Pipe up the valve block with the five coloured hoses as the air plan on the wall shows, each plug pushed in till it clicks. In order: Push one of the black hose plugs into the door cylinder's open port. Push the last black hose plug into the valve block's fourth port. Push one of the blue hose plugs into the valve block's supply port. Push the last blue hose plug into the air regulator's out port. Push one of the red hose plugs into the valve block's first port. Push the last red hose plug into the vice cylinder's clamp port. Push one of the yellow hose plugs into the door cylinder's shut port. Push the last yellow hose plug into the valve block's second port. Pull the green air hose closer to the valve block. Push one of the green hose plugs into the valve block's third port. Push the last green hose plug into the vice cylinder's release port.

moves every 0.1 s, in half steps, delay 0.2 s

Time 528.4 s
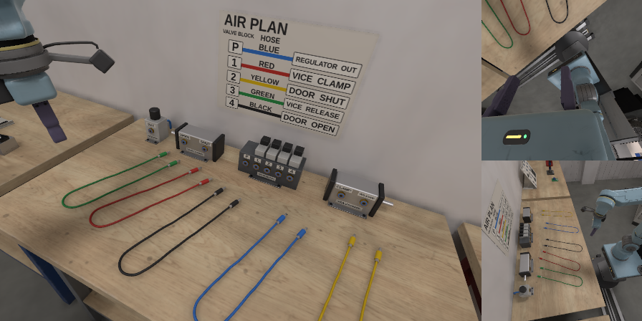C536 R438553333510599500568493427072e390497264

hold
B500499495
B500497484
B500494468
B500491453
B501489442
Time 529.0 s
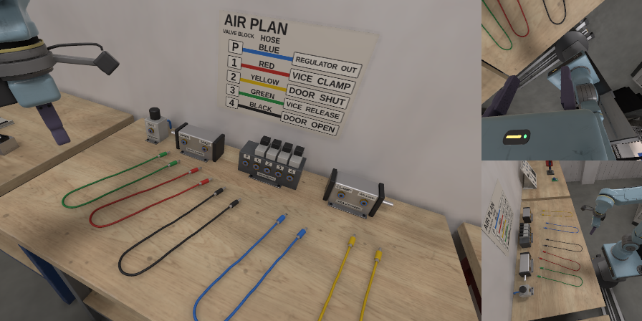C536 R444553330510599500564493424072e392497263

B501487435
B501487431
B503488432
B503489436
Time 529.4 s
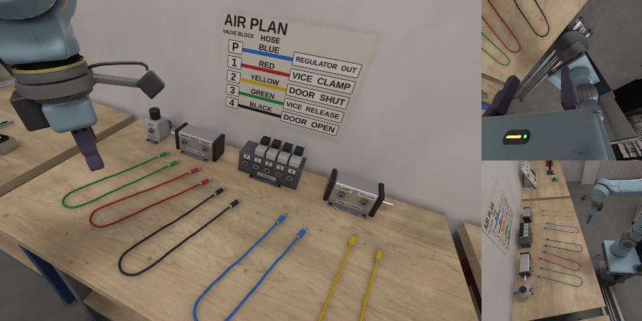C536 R463553314510600498548494413072e400497259

B503490444
B503492457
B502495470
B501498486
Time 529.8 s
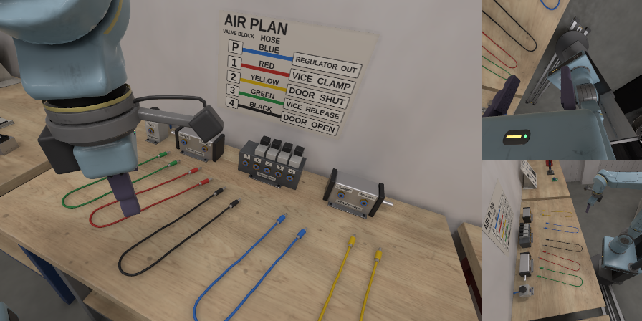C536 R478553299509600496533494406072e406497256

hold
hold
hold
hold
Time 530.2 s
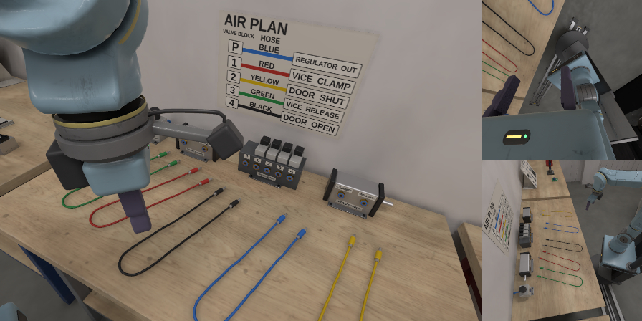C536 R480553297509600496531493405072e407497255

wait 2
R504502499500496498500
R508502498498492498500
R514504499495488497500
R520506498495486495500
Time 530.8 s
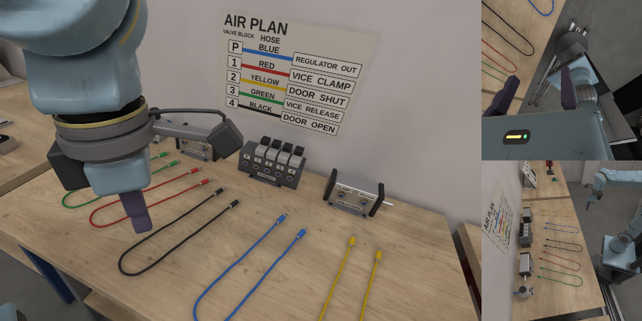C536 R481553297510599496533492406072e408497255

R524506499495480493500
R528508498493476493500
R533510500490472492500
R536510499490468492500
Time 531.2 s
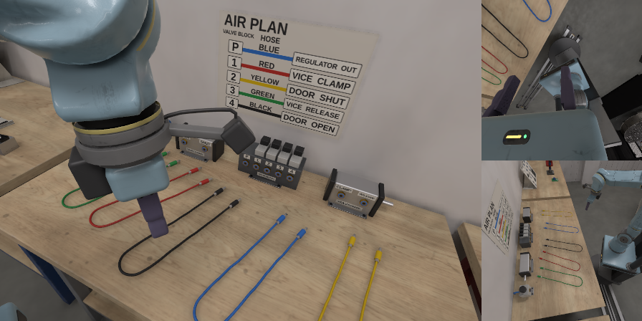C536 R486554297515599493546486412072e410497256

R541510500488462490500
R545512501484458489500
R548514505482456489500
R550514506480452490500
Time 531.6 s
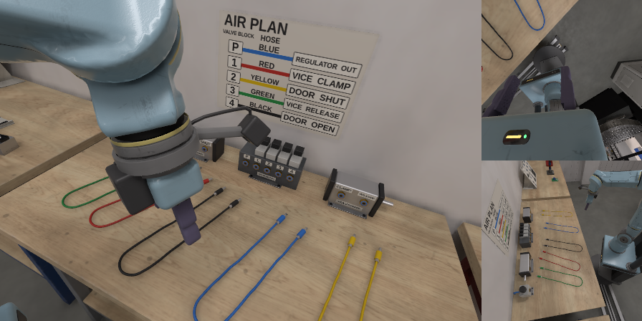C536 R495557297525596489567474430072e415497258

R555514507477448488500
R558514513473444487500e525506522
R556514517471440487500e524506528
R560516525465432487500
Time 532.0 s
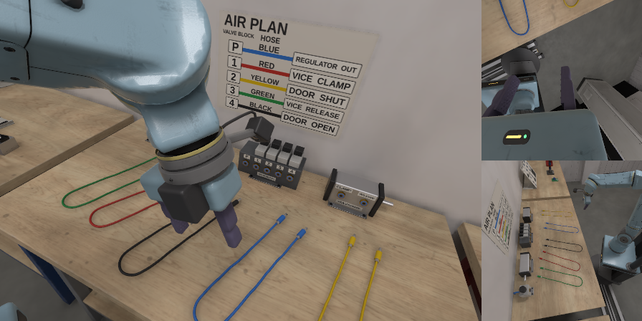C536 R506560298538591485584459464072e421498261

R560518527463434487500
R557516529461434489500e528510529
R554516538457430488500e525512536
R552516545455428489500e524512536
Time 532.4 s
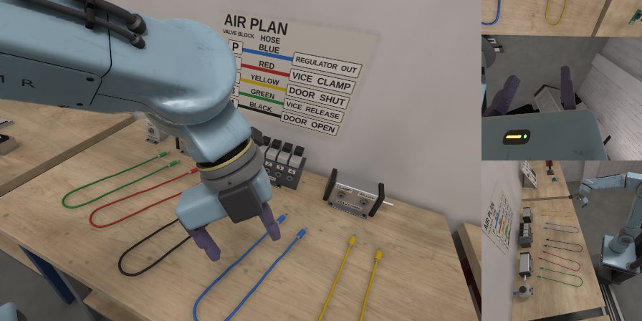C536 R519564304554583485584450522072e428500267

R548516547453428489500e524512536
R544518557449424488500e522514540
R539520564444422487500e519516543
R532522569442422485500e515518546
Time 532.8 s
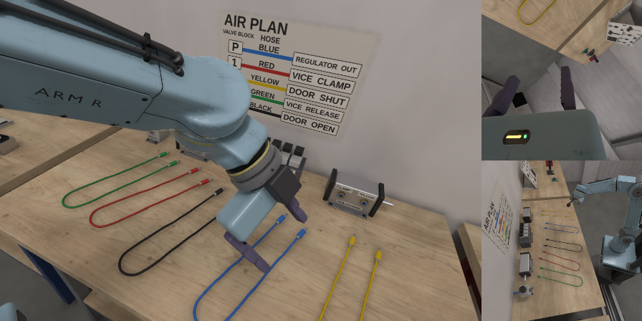C536 R530567315568573491550462578072e433503275

R527524572440424485500e513518546
R519526576438422484500e510520549
R512528579437422482500e506520550
R502532581435422482500e502522551
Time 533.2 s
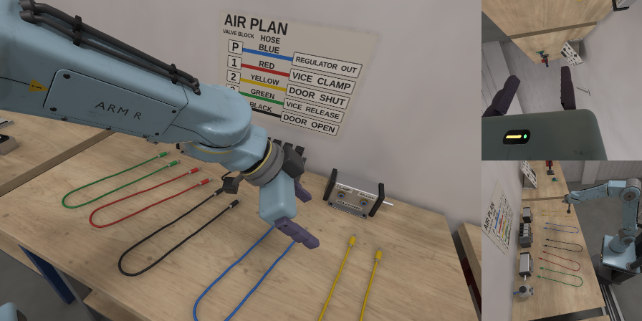C536 R536573330578563504493503600072e436507286

R494534583435422482500e500522551
R488536582435422480500e496522550
R480538582435422480500e492524551
R473542579437424480500
